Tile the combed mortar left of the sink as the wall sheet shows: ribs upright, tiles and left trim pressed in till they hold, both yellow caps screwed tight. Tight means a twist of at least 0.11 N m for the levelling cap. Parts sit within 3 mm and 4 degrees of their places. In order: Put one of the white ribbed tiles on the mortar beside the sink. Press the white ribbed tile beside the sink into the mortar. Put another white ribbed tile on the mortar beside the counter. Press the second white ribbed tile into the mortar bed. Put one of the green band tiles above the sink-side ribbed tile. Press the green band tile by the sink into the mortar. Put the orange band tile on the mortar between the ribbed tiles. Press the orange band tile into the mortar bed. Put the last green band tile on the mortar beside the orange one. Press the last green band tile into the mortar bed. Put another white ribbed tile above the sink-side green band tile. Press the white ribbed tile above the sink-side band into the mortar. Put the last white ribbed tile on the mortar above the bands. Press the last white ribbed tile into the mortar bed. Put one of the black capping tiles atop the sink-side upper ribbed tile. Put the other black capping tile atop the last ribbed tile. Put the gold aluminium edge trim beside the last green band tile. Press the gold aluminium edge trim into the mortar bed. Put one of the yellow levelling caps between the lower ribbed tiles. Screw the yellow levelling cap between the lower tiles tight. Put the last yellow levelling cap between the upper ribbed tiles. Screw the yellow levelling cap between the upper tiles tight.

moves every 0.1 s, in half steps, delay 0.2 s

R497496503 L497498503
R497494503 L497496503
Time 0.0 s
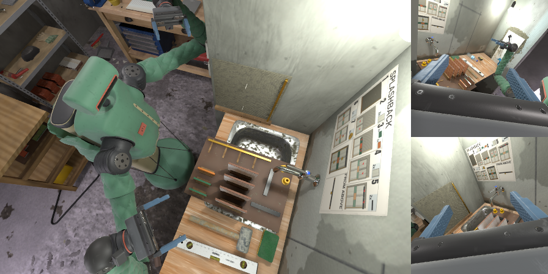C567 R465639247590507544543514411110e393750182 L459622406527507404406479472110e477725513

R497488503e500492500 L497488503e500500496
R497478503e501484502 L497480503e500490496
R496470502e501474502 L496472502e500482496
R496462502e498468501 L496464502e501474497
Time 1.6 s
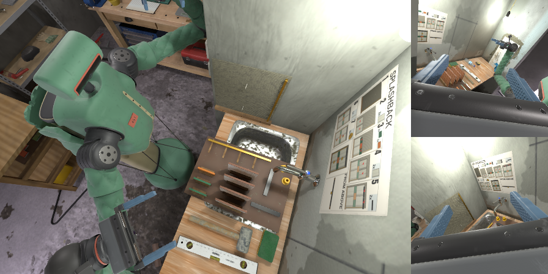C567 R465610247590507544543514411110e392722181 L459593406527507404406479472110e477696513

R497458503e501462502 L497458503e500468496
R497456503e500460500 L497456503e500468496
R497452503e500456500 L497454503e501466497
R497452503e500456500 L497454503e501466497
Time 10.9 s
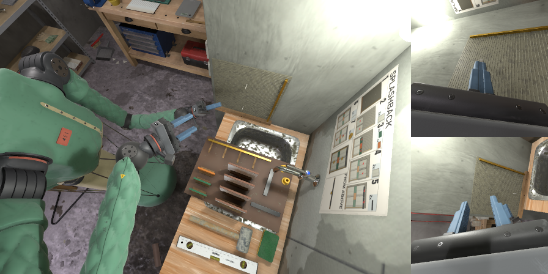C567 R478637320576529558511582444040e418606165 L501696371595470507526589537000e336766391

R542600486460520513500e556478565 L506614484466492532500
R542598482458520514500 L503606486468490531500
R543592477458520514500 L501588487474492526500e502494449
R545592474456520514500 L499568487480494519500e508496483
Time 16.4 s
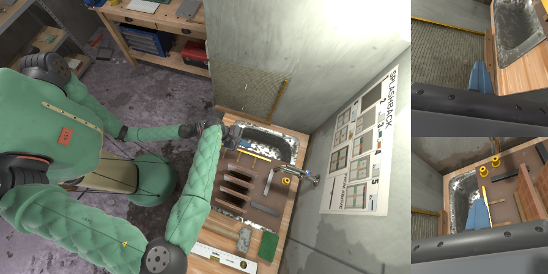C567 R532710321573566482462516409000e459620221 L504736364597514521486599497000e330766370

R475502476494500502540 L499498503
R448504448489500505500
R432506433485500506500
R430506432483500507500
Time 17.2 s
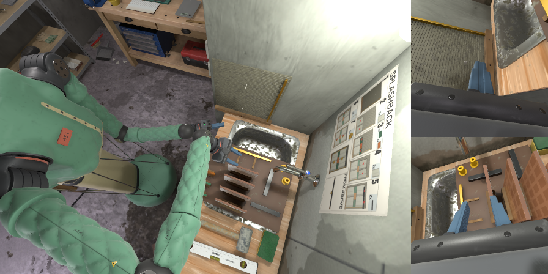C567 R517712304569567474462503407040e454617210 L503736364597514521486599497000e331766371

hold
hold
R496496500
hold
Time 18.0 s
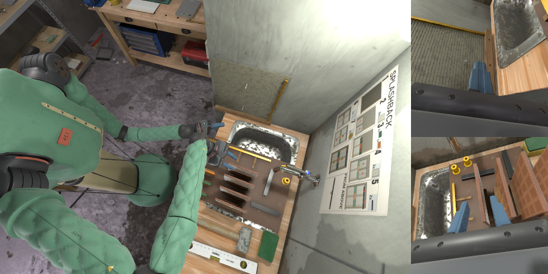C567 R514713301569567472462500407040e453617208 L504736364597514521486599497000e331766371

hold
R517514493
R537532484497502499500
R540538481
R535536485
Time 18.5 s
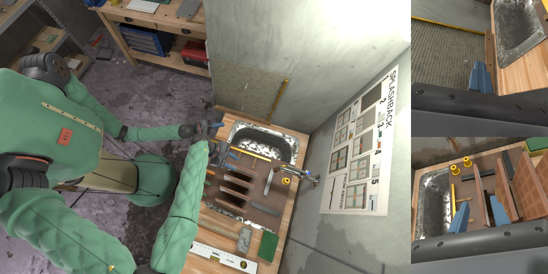C567 R517716300569567472462500408040e453618208 L504736364597514521486599497000e331766371

R529528487
R522522491
R511510495
hold
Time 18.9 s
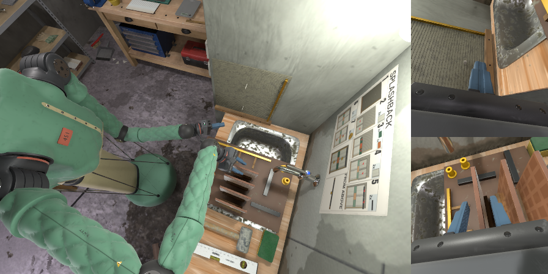C567 R525724296568567471461499408040e454623209 L504736364597514521486599497000e331766371

hold
R497496503500500500460
hold
hold
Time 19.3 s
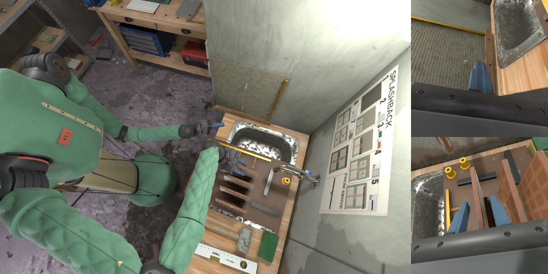C567 R526725296569567471461499408040e454624209 L504736364597514521486599497000e331766371

hold
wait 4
R501498502
hold
hold
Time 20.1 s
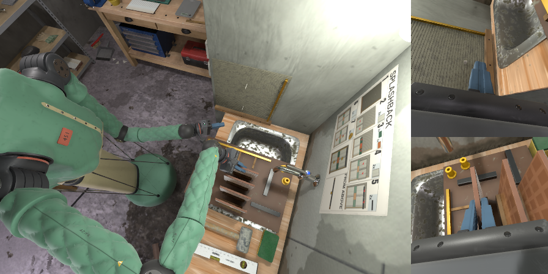C567 R526725296569567471461499408008e454624209 L504736364597514521486599497000e331766371

hold
R499462503e499480503
R499426507e494460496 Le510498498
R503412527504500498500e499466503
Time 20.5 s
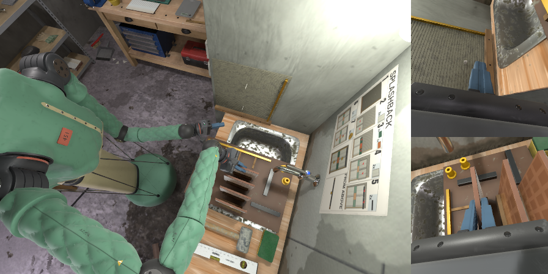C567 R526724296568567471461499408009e454624209 L504736364597514521486599497000e331766371

R508424553508498494500e508480518
R516460582516498491500e521506543
R525490600517500493500e531520567
R529506607517500493500e534534575
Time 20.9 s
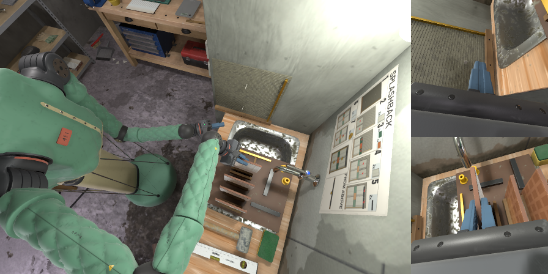C567 R528709303570567475462504408009e454616209 L503736364597514521486599497000e330765371

R527510604518500490500e531538572
R524510603518500490500e529538577
R521512604517498493500e527542578 Le511500500
R521510606515498494500e525544583
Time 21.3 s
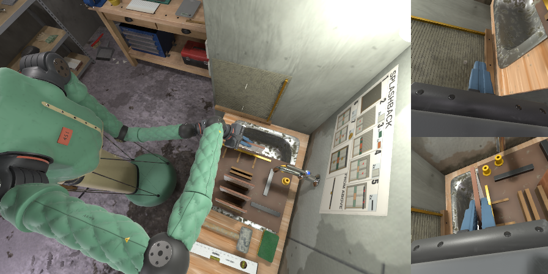C567 R535711326574565483462519409009e460621224 L504736365597514521486599497000e331765371

R523510605514500492500e523542588
R522520603514500492500e519548585
R522518602515500494500e514548583
R517516586511498495500e510544574
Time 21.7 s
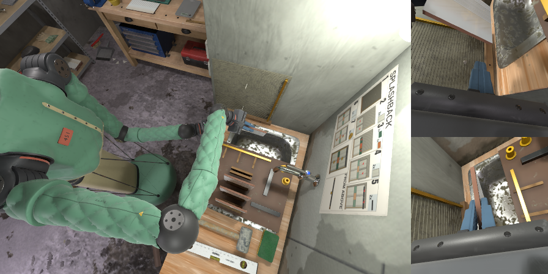C567 R540715348577563490464531412009e465628240 L504736364597514521486599497000e331766370

R512510564509498496500e506532560
R504502535e504522540
R498496510e502514519
Re501514508 Le514504503
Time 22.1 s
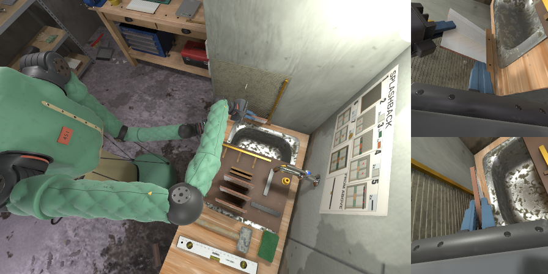C567 R544719365578562496465538415009e467635255 L504736365597514521486599497000e330765370

hold
hold
R503496507501500497500 L530498500500496500500e548496516
R506498513 L561504500499492498500e577492508
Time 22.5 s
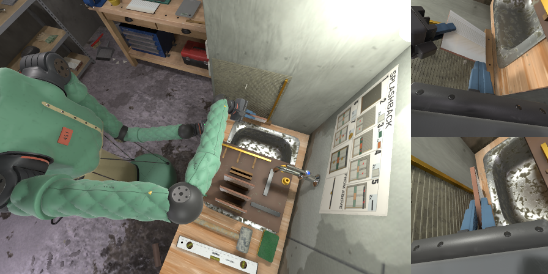C567 R544719365578562496465538415009e467636256 L504736364597514521486599497000e330766370

R508500514501502497500 L581506500501490497500e594486501
R507498510 L588506497501488497500e603480508
R504496505 L588504497501488497500e606476513
R503494501 L588502497501488497500e611472516
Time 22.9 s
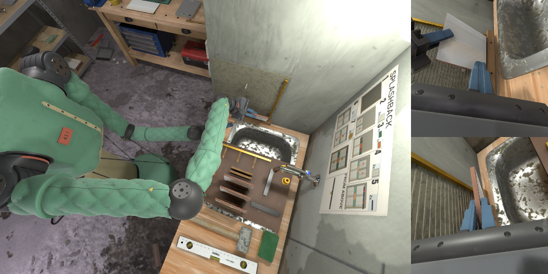C567 R546720368579561495465539415009e467637258 L518738364595513527488599497000e342764372

R501494502 L585502501500490500500e606468513
R500494504 L581500507499490498500e598464500
R500498504 L564494516499492498500e577468497
R499502503 L544488527500496500500
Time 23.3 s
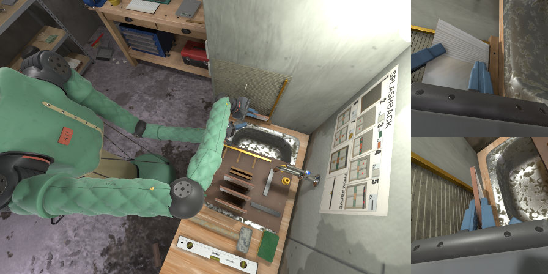C567 R547720368579562496465539415009e467637259 L538739364593511535489599496000e363759375

L527484532
L514484527
L505488517
hold
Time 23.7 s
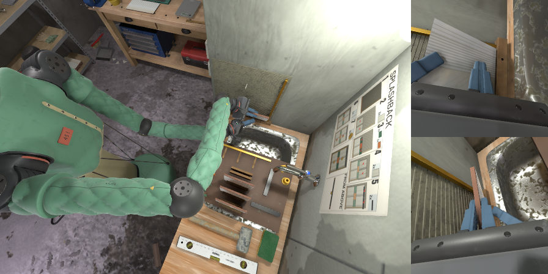C567 R547720368579561495465539415009e467637260 L547738370592511538490599496000e374755375

hold
hold
R497496499 L495498493
R494494496 L493498488
R492492497 L492496492
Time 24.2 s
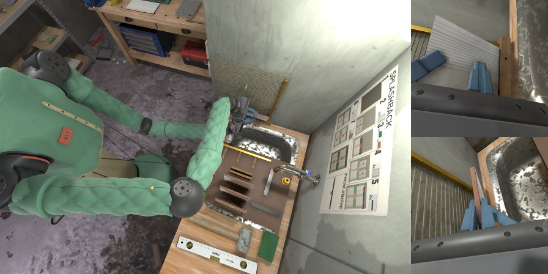C567 R547720368579561495465539415009e467638260 L547737371592511538490599496000e375754376

R491490499
R494492502 L496494500
R501494502
R502496504 L501496508
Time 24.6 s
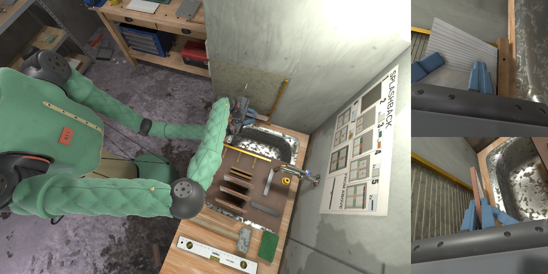C567 R546720368579561495465539415009e467637259 L547737369592511538490599496000e374755375

R501496506 L504498514
R500500504 L503498512
R499500503
R498500501
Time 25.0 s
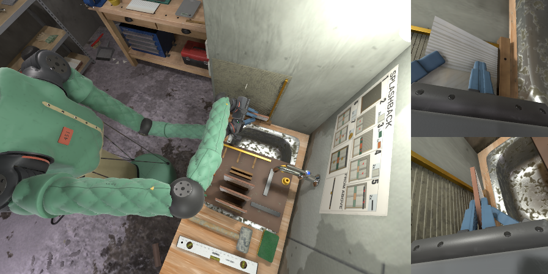C567 R547720368579561495465539415009e467637260 L547737371592511538490599496000e374754376

hold
hold
hold
R496496500 L495496493
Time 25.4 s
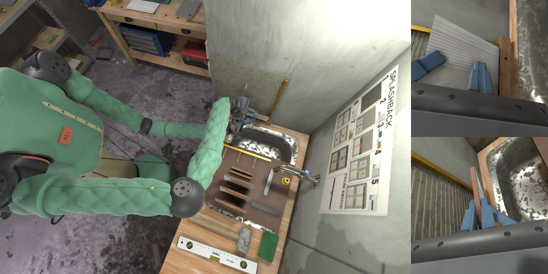C567 R547720368579561495465539415009e467638260 L547737371592511538490599496000e375754376

R493492499 L493496488
R490492498 L492496491
R489490500
R494492502
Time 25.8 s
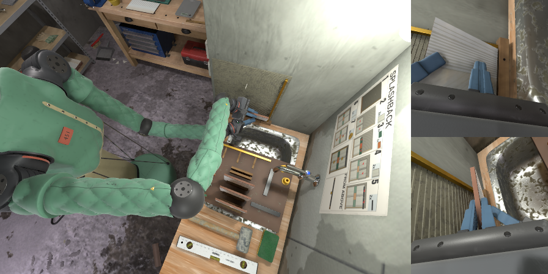C567 R546720368579561495465539415009e467638259 L547737370592511538490599496000e374755375

R503494501 L499496503
R503496503 L501496508
R501496506 L504496514
R498498505
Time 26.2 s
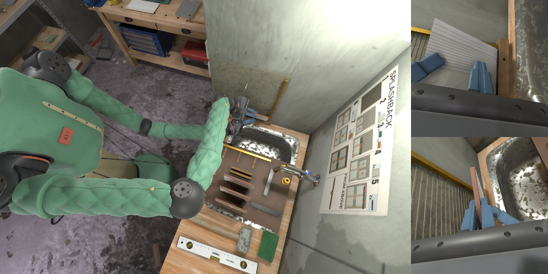C567 R546720368579561495465539415009e467637259 L547737370592511538490599496000e374755375

R497500503 L498496505
R496500502
hold
hold
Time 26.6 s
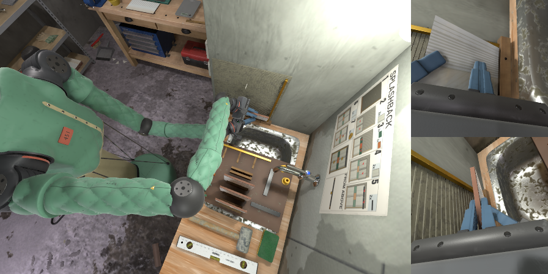C567 R547720369579561495465539415009e467638260 L547737371592511538490599496000e374754376

hold
R496496502
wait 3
R496498502500500500515
hold
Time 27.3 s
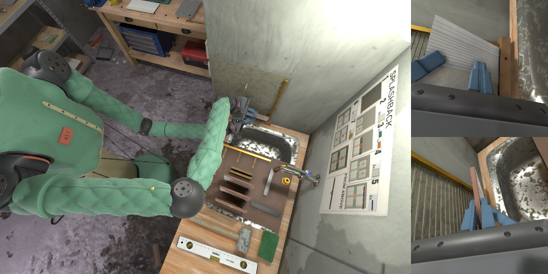C567 R547720368579561495465539415009e467638259 L547737371592511538490599496000e375754376

hold
R498496501
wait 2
R493486499
R483462492
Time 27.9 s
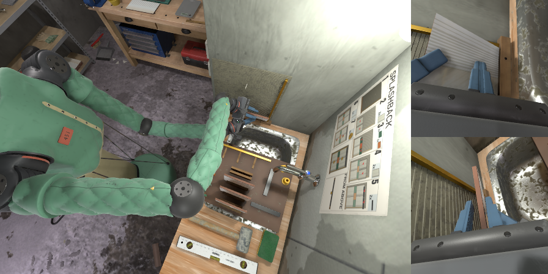C567 R547720368579561495465539415024e467638260 L547737371592511538490599496000e374754376

R473442479
R466440456
R465456443e495476443 L500496504
R471470443e492482447 L503492512e516490502
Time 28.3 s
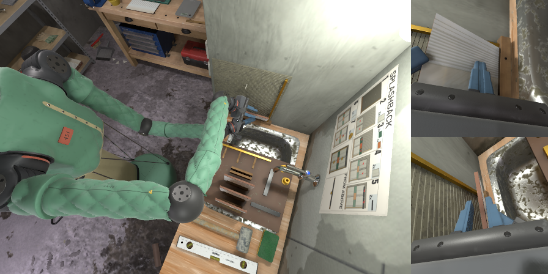C567 R544713366579561495465539415024e467634255 L547737371592511538490599496000e374754376

R479484457e493494464 L504490520e521494508
R490496481 L506492524e523496512
L508492525e523492512
L508494523e523490512
